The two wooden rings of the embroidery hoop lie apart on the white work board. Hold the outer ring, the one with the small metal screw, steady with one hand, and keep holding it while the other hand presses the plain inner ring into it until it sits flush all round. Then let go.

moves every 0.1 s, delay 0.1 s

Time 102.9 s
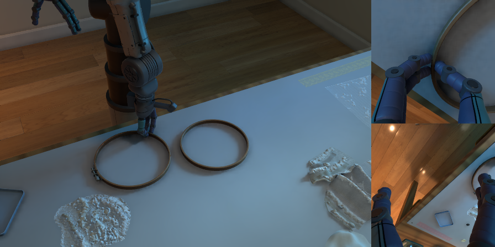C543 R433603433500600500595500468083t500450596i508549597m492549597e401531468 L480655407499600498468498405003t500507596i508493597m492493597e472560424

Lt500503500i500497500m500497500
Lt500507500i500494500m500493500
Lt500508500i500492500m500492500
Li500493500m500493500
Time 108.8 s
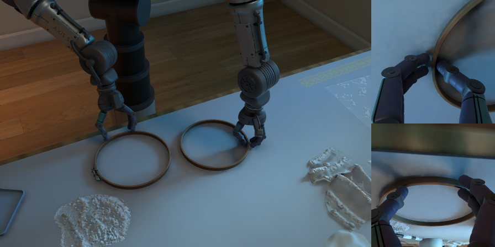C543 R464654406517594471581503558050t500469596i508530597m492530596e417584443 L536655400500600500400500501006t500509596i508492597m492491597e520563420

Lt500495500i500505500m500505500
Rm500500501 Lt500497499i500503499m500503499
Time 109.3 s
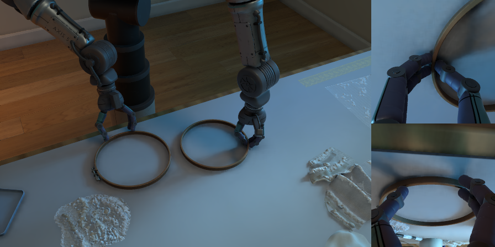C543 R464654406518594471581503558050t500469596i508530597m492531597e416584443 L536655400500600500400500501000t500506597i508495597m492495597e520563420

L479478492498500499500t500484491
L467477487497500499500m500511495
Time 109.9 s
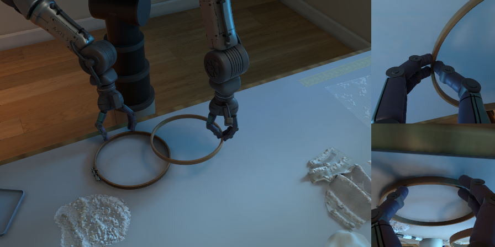C543 R464654406518594471581502558050t500469596i508530597m492530597e416584443 L518644393503600494400503501000t500505595i508495596m492495596e504553420

L455500486496499499500
L459504488496500499500
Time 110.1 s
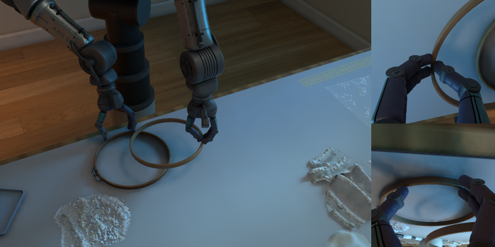C543 R464654406518594471581502558050t500469596i508530597m492530597e416584443 L508643389504600491400504500000t500505595i508495596m492495596e495553420

L469506493496500499500
L481508498
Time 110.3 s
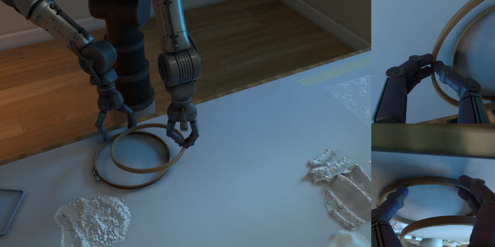C543 R464654406518594471581502558050t500469596i508530597m492530597e416584443 L499644387505599488400505500000t500505595i508495596m492495596e488554420

Rm500499500 L492505499
hold
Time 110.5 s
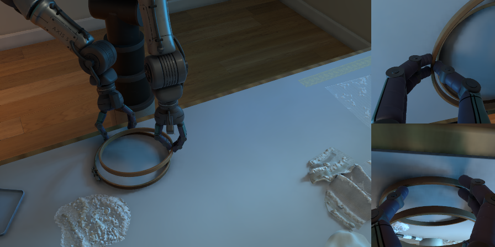C543 R464654406518594471581502558050t500469596i508530597m492531597e416584443 L494645386505599487400505500000t500505595i508495596m492495596e484556420

Rt500501500 L500500500
Rt500501501m500499501
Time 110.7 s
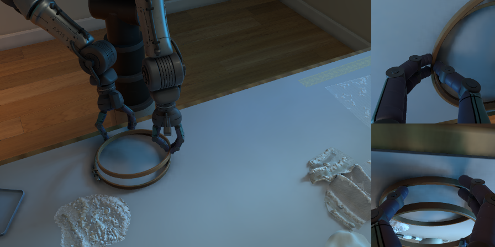C543 R464654406518594471581502558050t500469596i508530597m492530597e416584443 L494646386505599487400505500000t500505595i508495596m492495596e484556420

Rt500502501
L499504502
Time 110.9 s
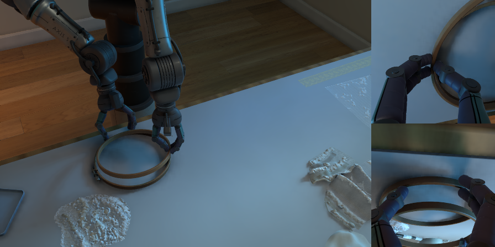C543 R464654406518594471581503558050t500469596i508530597m492530597e416584443 L494646386505599487400505500000t500505595i508495596m492495596e484556420

L498509503501500501500
L498510503
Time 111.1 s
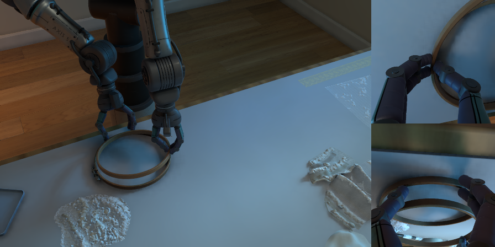C543 R464654406518594471581503558050t500469596i508530597m492530597e416584443 L493647387505599487400505500000t500505595i508495596m492495596e484557420

L499508503
L499506503
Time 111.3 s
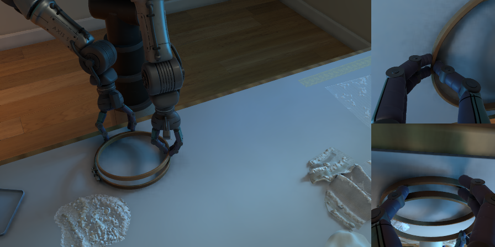C543 R464654406518594471581503558050t500469597i508530597m492530597e416584443 L493649387505599488400505500000t500505595i508495596m492495596e484558419

Rt500501500m500499500 L499505503
L498503503
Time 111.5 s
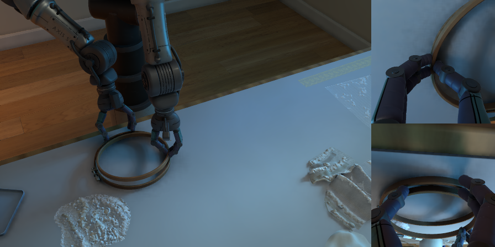C543 R464654406518594471581503558050t500469597i508530597m492531597e416584443 L493651388505599487400505500000t500505595i508495596m492495596e484559419

L498502503501500500500
Rt500501499 L499502502502500501500
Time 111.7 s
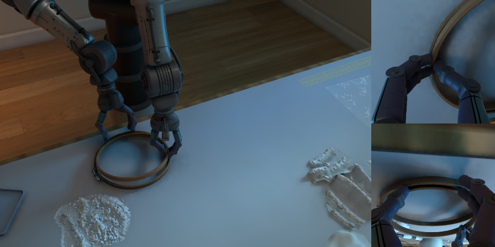C543 R464654406518594471581503558050t500469596i508530597m492530597e416584443 L492651389504599488400504500000t500505595i508495596m492495596e484559419

L500502501503500501500
L500502500503500502500
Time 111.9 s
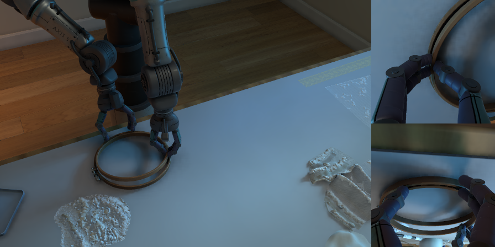C543 R464654406518594471581503558050t500469596i508530597m492531597e416584443 L492652389504599489400504500000t500505595i508495596m492495596e484560419

L500503500503500502500
L500503500503500502500
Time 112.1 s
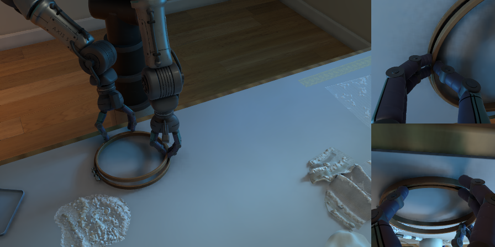C543 R464654406518594471581502558050t500469596i508530597m492531597e416584443 L492652389502600492400502500000t500505595i508495596m492495596e485560418

L500503499503500501500
hold
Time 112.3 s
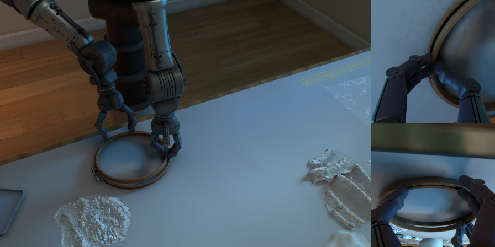C543 R464654406518594471581502558050t500469595i508530597m492530597e416584443 L492653389501600494400501500000t500505595i508495596m492495596e485561418

Rt500502501 Lt500489494i500509496m500509496
Lt500496498i500503499m500503499
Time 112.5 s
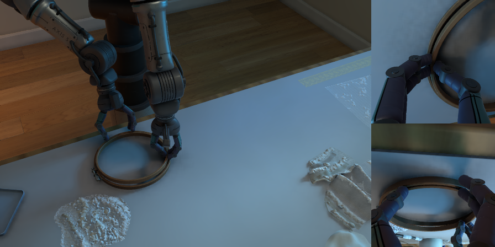C543 R464654406518594471581502558050t500469596i508530597m492530597e416584443 L492653389501600495400501500000t500505596i508495596m492495596e485562418

Lt500501500i500499500m500499500
hold
L500500500t500501500i500499500m500499500
Lm500499500
Rm500498500 Lt500503500i500497500m500497500
Lt500507500i500494500m500492500
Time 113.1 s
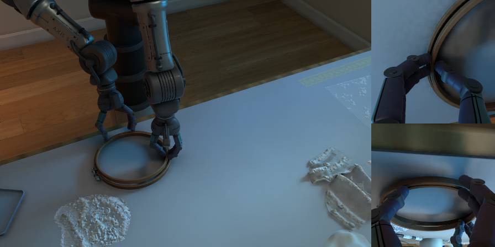C543 R464654406518594471581503558050t500469596i508530597m492531597e416584443 L492653389501600495400501500003t500507596i508493597m492493597e485562418

Lt500507500i500493500m500491500
Rt500501500m500498501 Li500495500m500494500
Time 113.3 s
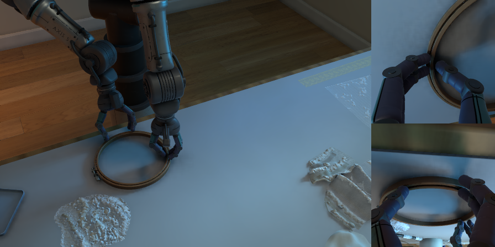C543 R464654406518594471581503558050t500469596i508530597m492531597e416584443 L492653389501600495400501500007t500509596i508491597m492491597e485562418

Lt500503500m500498500
hold
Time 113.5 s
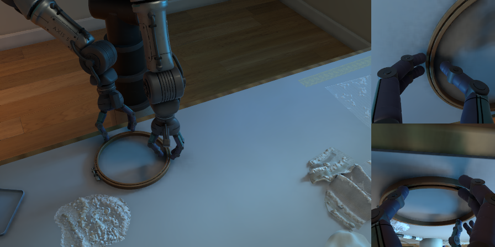C543 R464654406517594471581503558050t500469596i508530597m492531597e417584443 L492653389501600495400501500016t500514596i508487597m492486597e485562418

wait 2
L500499500
hold
Rm500498500 L497498500
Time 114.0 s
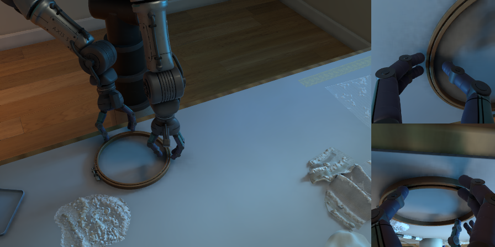C543 R464654406518594471581502558050t500469596i508530597m492530597e416584443 L492653389501600495400501500018t500515596i508486597m492486597e485562418

L483491500501499500500
L466485500503499501500
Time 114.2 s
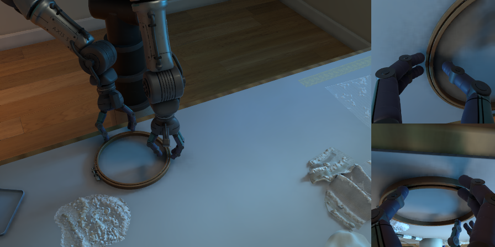C543 R464654406518594471581502558050t500469596i508530597m492530597e416584443 L491653389501600495400501500018t500515596i508486597m492486597e485562418

L458488500504499501500
L460495500503499500500
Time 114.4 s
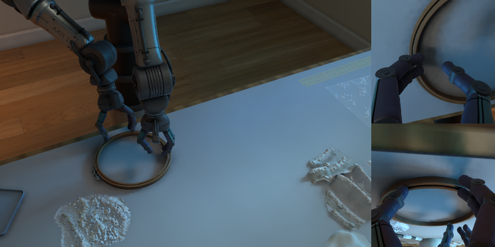C543 R464654406518594471581503558050t500469596i508530597m492530597e416584443 L485650389501600497400501499018t500515596i508486597m492486597e479560420

L475499500502499500500
L491500500
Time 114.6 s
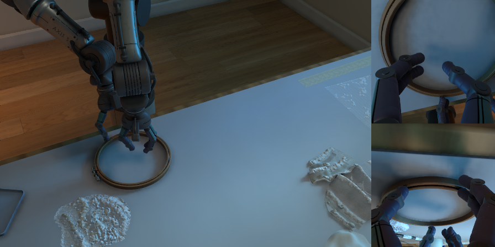C543 R464654406518594471581503558050t500469596i508530597m492530597e416584443 L476648389501600499400501498018t500515596i508486597m492486597e473561423

hold
L500500500
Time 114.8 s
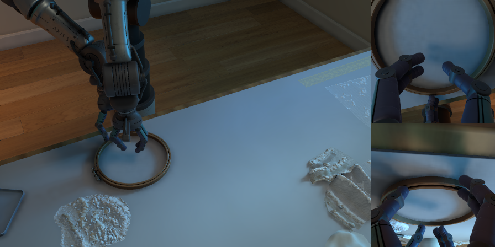C543 R464654406518594471581503558050t500469596i508530597m492530597e416584443 L473648389500600500400500498018t500515596i508486597m492486597e471562423

Rt500502500 Li500499500m500499500
Lt500509502i500490502m500491502
Lt500530501i500470501m500470501
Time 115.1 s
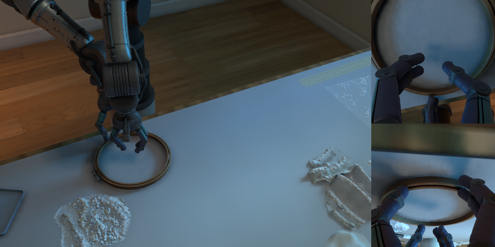C543 R464654406518594471581503558050t500469596i508530597m492530597e416584443 L473649389500600500400500498018t500515596i508486597m492485597e471562423

Lt500546492i500455493m500455493
Lt500547483i500451482m500451482
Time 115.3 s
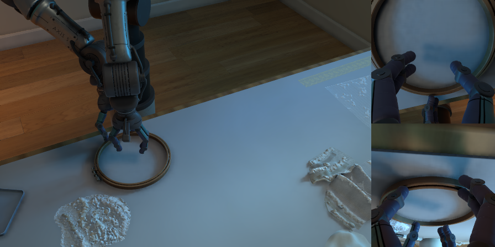C543 R464654406518594471581503558050t500469596i508530597m492530597e416584443 L473649389500600500400500498049t500531599i508470599m492470599e471562423

Lt500534481i500465481m500465481
hold
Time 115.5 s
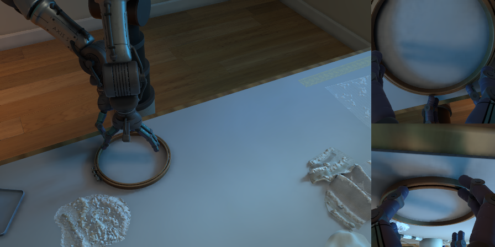C543 R464654406518594471581503558050t500469596i508530597m492530597e416584443 L473649389500600500400500498083t500561589i508440590m492440590e471562423

hold
Rm500498501 Lt500503497m500497497
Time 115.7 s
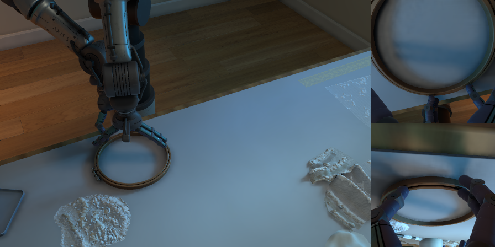C543 R464654406518594471581503558050t500469596i508530597m492530597e416584443 L473649389500600500400500498083t500571581i508430583m492429582e471562423

L500501500i500497497
L501506500
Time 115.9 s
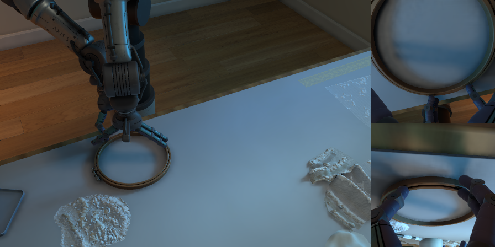C543 R464654406518594471581503558050t500469596i508530597m492530597e416584443 L473649389500600500400500498083t500573579i508429582m492427580e471562423

L501512500
L501515499
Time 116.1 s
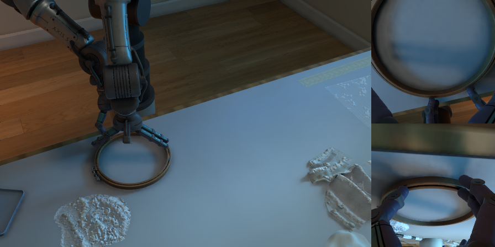C543 R464654406518594471581502558050t500469596i508530597m492530597e416584443 L474650389500600500400500498083t500573579i508427580m492427580e471563423

L500515499
L500512500
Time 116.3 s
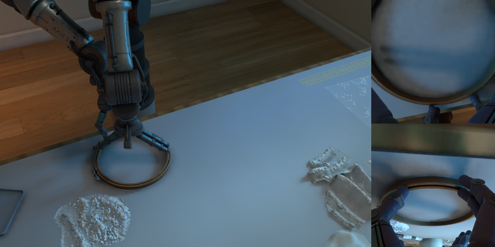C543 R464654406518594471581502558050t500469596i508530597m492530597e416584443 L474654389500600500400500498083t500573579i508427580m492427580e472566422

L501509500
L501506500
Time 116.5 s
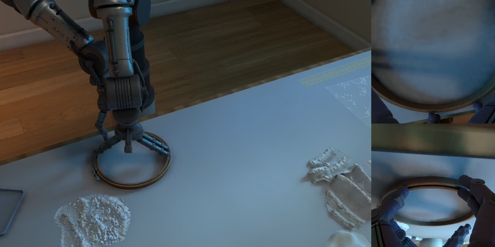C543 R464654406518594471581502558050t500469596i508530597m492530597e416584443 L474656389500600500400500498083t500573579i508427580m492427580e472568421

L500505500
L499504500
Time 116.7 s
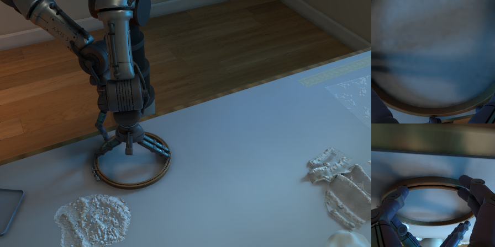C543 R464654406518594471581502558050t500469596i508530597m492530597e416584443 L474657389500600500400500498083t500573579i508427580m492427580e472569421

L500504500
L500504500
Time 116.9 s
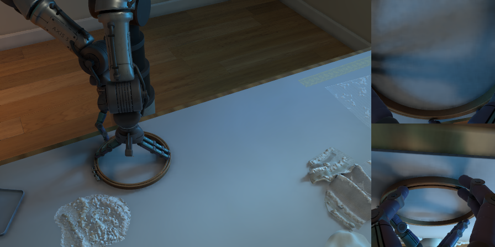C543 R464654406518594471581502558050t500469596i508530597m492530597e416584443 L474658389500600500400500498083t500573578i508427579m492427579e472570421

L500504500
Rm500499500 L500504500
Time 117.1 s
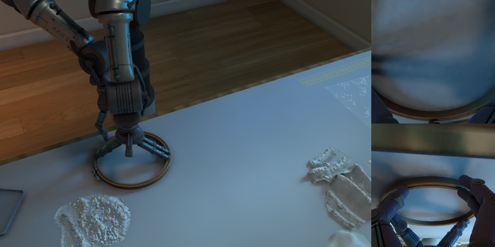C543 R464654406518594471581502558049t500469596i508530597m492530597e416584443 L474658389500600500400500498083t500573578i508426579m492426579e472570421

L500505500i500501501m500501501
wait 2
R500496500 Li500501501m500501501
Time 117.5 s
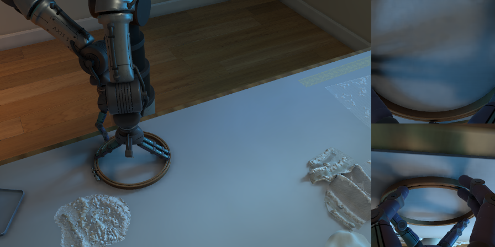C543 R464654406518594471581502558049t500469596i508530597m492530597e416584443 L474659388501600500400501498083t500574578i508427579m492426579e472571421

R500489501t500500501i500502500m500501500 Lt500499501
R499483501t500495500i500505500m500505500
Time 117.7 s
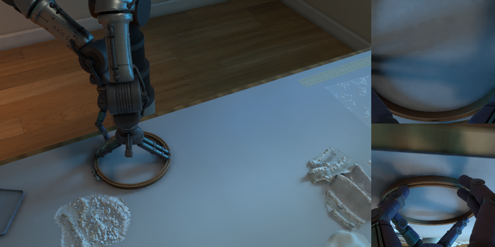C543 R464653406518594471581503558048t500470596i508530597m492529597e416584443 L474659388501600500400501498083t500574578i508427579m492427579e472571421

R496479504t500490500i500508500m500509500 L500504501
R489472512t500488500i500511500m500512500 L500498501t500498502
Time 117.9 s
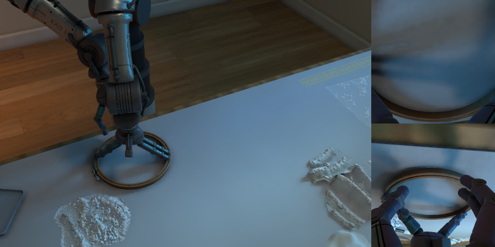C543 R464649406518594471581503558053t500468596i508533597m492532597e415581443 L474659388501600500400501498083t500574577i508426579m492426579e472571421

R483467520t500487500i500512500m500512500e474468503 L500492501i500501502m500501502
R478469525t500489500i500512500m500512500 L500488500t500499502
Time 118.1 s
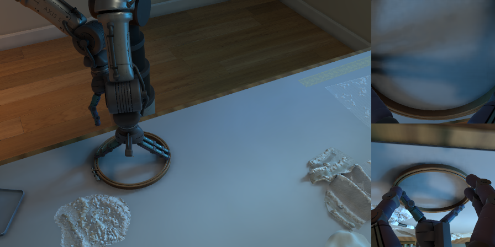C543 R461642409518594471581503558067t500460597i508539597m492539597e412575443 L474658389501600500400501498083t500573579i508427580m492427580e472570421

R478473526t500492500 L500485500t500501499i500500499m500500499
R483480521 L500487500i500499499m500499499
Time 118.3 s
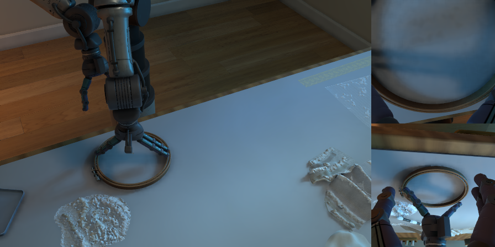C543 R456636415518594471581503558082t500453597i508547597m492547597e406568444 L474655389500600500400500498083t500572580i508428581m492428581e472568421

R489486514 L500491500
R495493507 L500495500t500501499
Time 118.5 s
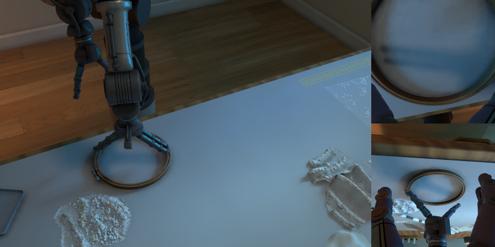C543 R453632419518594471581503558083t500450596i508549597m492549597e401563446 L474652389500600500400500498083t500572579i508429582m492429582e472565422

hold
R500499500
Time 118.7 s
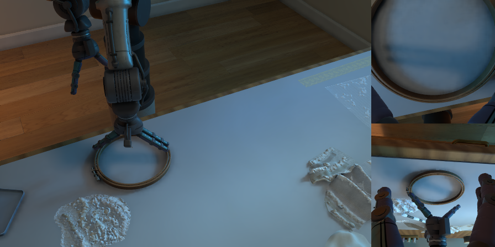C543 R452631420518594471581503558083t500450596i508549597m492549597e399561447 L474652389500600500400500498083t500573579i508427580m492427580e472565422

hold
R500500500
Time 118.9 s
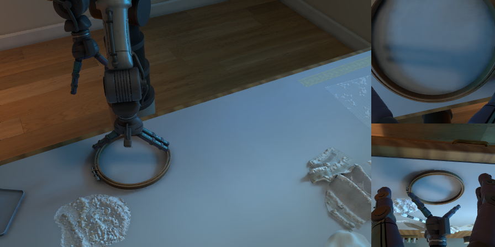C543 R452631420518594471581503558083t500450596i508549597m492549597e399561447 L474652389500600500400500498083t500573579i508427580m492427580e472564422

Le508498496
Le515496493
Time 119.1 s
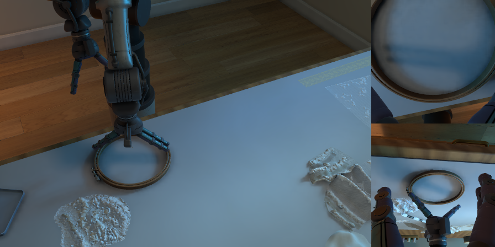C543 R452631420518594471581503558083t500450596i508549597m492549597e399561447 L474652389500600500400500498083t500573579i508427580m492427580e472565422

L500500500e517496493
Le518497493
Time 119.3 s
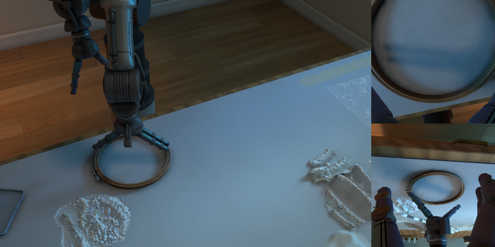C543 R452631420518594471581503558083t500450596i508549597m492549597e399561447 L474652389500600500400500498083t500573578i508427580m492427580e475564421

Le518498494
Le517500494
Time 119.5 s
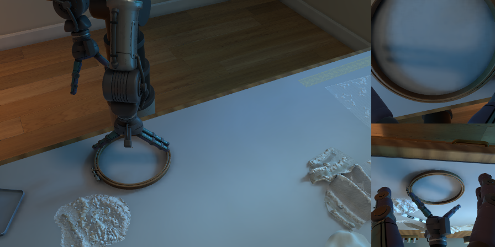C543 R452631420518594471581503558083t500450596i508549597m492549597e399561447 L474652389500600500400500498083t500573578i508427580m492427580e479563419

Le517500495
Le519500495
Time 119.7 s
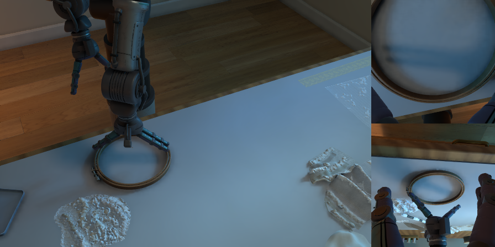C543 R452631420518594471581503558083t500450596i508549597m492549597e399561447 L474652389500600500400500498083t500573578i508427580m492427580e482563418

Le518502495
Le518504495
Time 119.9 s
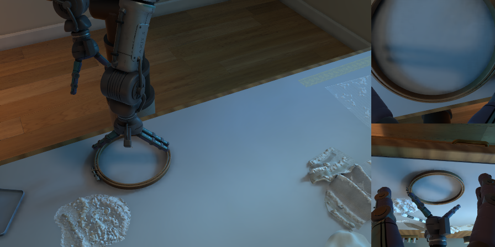C543 R452631420518594471581503558083t500450596i508549597m492549597e399561447 L474652389500600500400500498083t500573578i508427580m492427580e486563417

Le519506495
Le520506496
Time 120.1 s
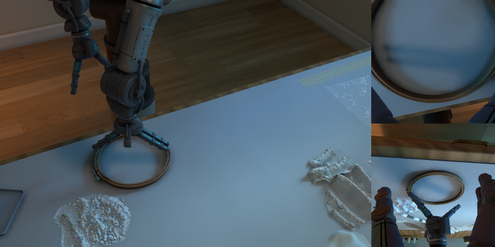C543 R452631420518594471581503558083t500450597i508549597m492549597e399561447 L474652389500600500400500498083t500573578i508427580m492427580e490564416

Le522509496
Le522510497
